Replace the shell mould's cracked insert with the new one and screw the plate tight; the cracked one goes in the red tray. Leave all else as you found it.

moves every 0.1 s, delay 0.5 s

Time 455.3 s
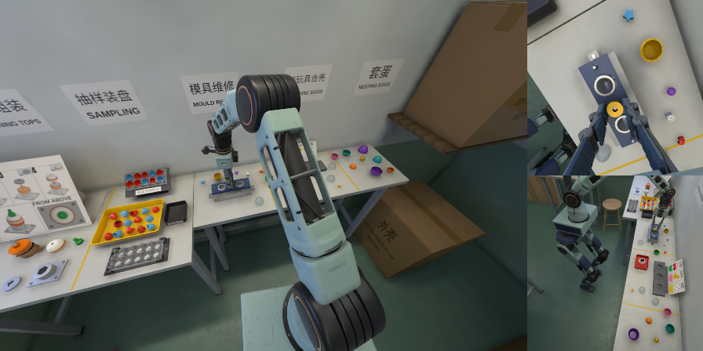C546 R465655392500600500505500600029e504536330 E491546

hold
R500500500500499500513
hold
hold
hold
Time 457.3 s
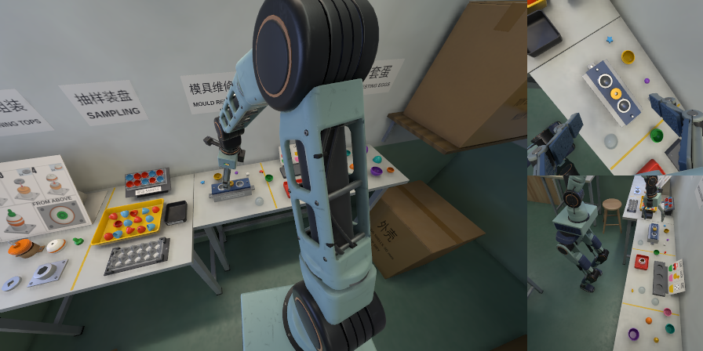C546 R469632383484594531515472595125e514513304 E491546

R501498499501500501500
hold
hold
hold
hold
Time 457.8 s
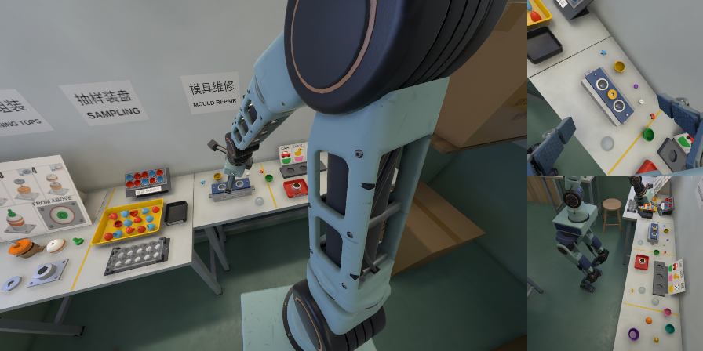C546 R472626377475584547518456588138e520506289 E491546

hold
hold
hold
hold
hold
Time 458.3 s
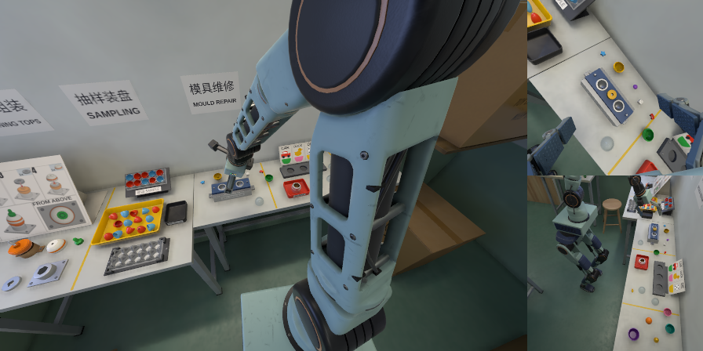C546 R473625377474584548519456588138e521506288 E491546

hold
hold
hold
hold
hold
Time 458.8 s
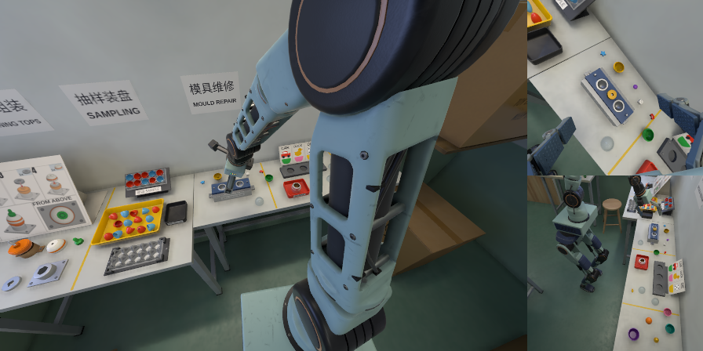C546 R473625377474584548519456588138e521506289 E491546

done
